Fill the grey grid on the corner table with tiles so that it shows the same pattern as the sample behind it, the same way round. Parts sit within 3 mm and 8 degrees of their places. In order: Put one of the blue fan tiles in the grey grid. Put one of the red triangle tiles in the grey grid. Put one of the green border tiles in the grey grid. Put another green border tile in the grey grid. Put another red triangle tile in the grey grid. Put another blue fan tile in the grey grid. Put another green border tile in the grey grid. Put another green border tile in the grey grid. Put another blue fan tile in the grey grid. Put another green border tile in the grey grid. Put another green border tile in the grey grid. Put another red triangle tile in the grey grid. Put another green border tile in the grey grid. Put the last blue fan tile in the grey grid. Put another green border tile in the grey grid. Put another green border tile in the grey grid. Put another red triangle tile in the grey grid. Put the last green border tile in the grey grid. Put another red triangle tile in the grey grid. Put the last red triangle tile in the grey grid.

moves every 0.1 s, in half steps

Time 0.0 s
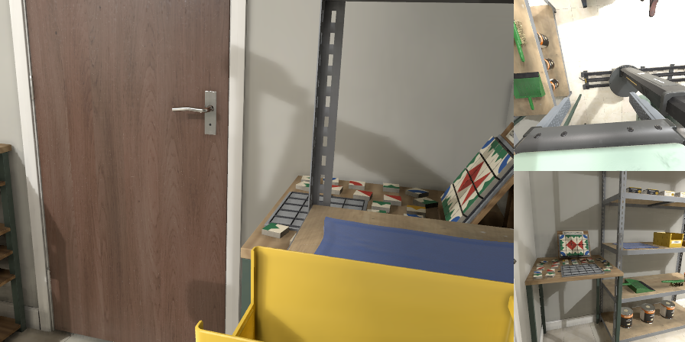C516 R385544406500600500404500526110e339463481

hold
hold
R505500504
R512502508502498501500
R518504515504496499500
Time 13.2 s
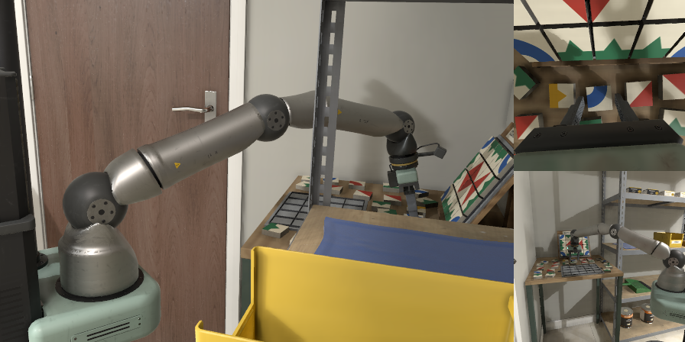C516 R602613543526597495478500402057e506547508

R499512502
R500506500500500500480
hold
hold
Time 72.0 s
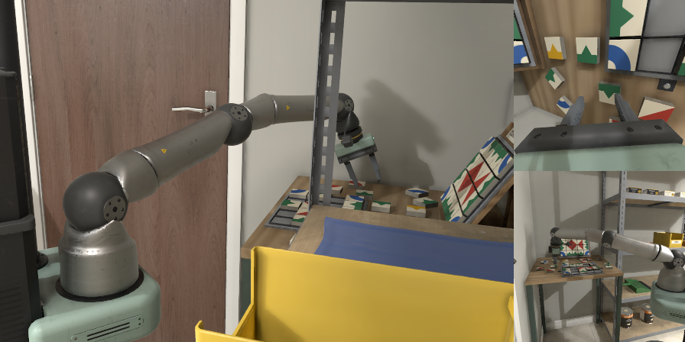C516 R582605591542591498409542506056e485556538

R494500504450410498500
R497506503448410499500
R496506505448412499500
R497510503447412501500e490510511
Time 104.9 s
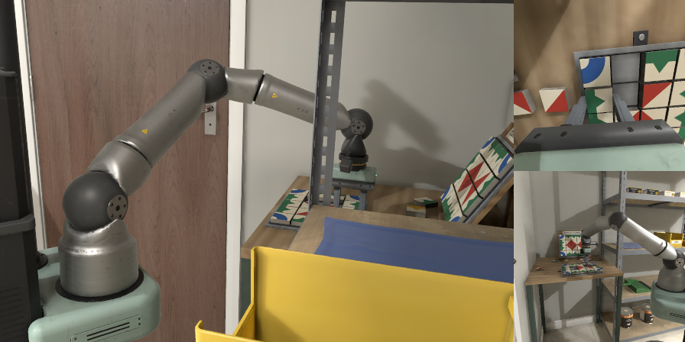C516 R559613536500600500404500528047e472531534

R500504500500500500514
R500500500500500500509
hold
hold
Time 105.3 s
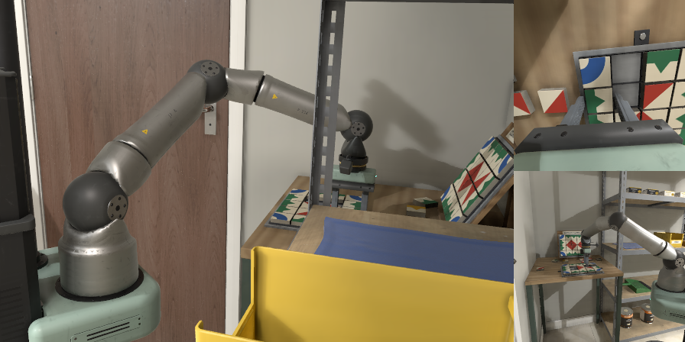C516 R559614536500600500404500528056e472532534

R500498500
R500480500
R503464499
R520468492
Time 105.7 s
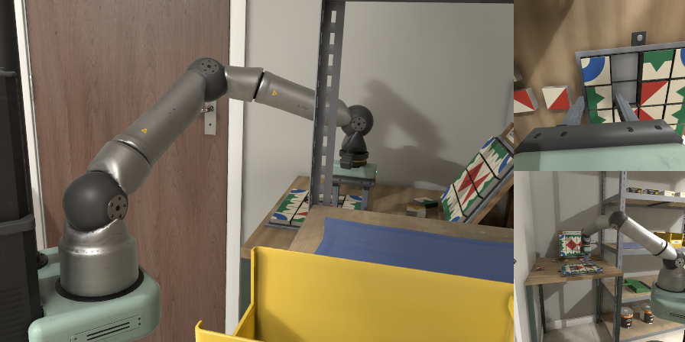C516 R560610536500600500404500528056e472530533

R543484485500502500500e535520489
R569498476500504500500
R583502473500504500500
R571506475
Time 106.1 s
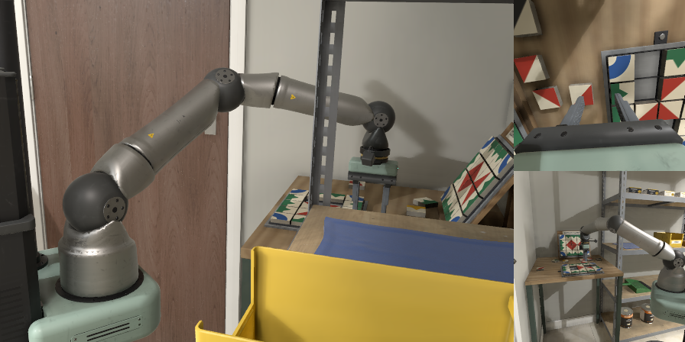C516 R571608532500600500405500530056e484537528

R549510485500502500500
R525506494
hold
hold
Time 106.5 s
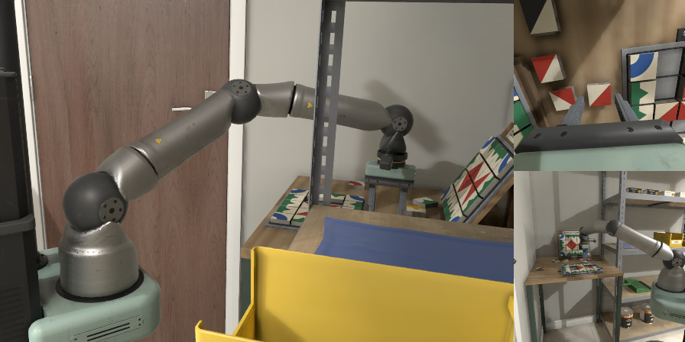C516 R580609529499600500405500531056e491541525

hold
R500514500
R500524500
R500524500
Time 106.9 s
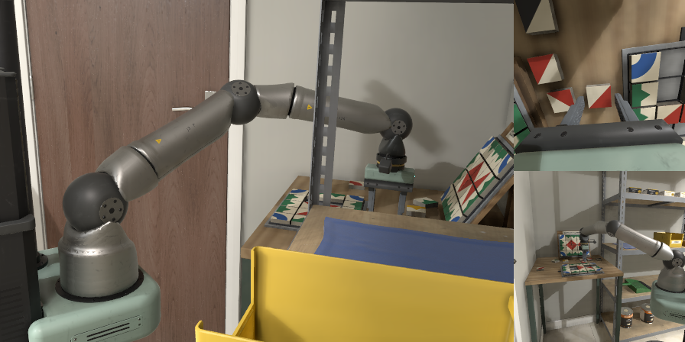C516 R580612529500600500405500531056e491542525

R500516500
R499510502
R499504502501502498481
hold
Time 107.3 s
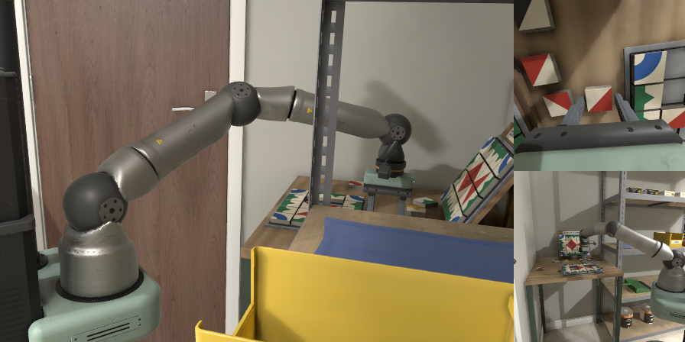C516 R580614529500600500405500531051e490542526

R500500500500500500500
hold
R500496500
R500474500e498494499
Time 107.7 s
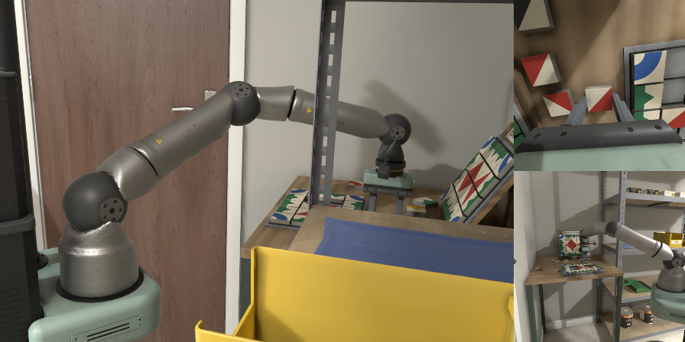C516 R580614530500600500405500531047e490542526

R499452502500496500500e495486496
R488456517500476500500e487482502
R474474535500454500500
R458484558500428500500
